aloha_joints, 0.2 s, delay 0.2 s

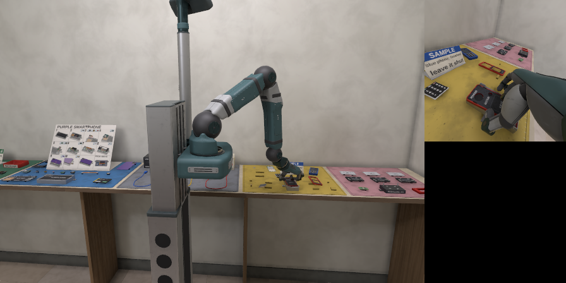R joints -38 52 123 -39 41, 444 343 881, -5 46 -89, 99 11 0, 32, tips 16 14 108, 16 80 109, 7 44 74. Torso joints 743. Base. Camera 209 -1070 1405, -12 97 -22, 99 12 -1
[-0.664, 0.900, 2.146, -0.689, 0.718, 0.34, 0.016, 0.014, 0.108, 0.016, 0.080, 0.109, 0.007, 0.044, 0.074, 0.743, 0.000, 0.000, 0.000]

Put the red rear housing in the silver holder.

[-0.667, 0.928, 2.136, -0.706, 0.720, 0.34, 0.016, 0.014, 0.108, 0.015, 0.080, 0.109, 0.007, 0.044, 0.074, 0.743, 0.000, 0.000, 0.000]
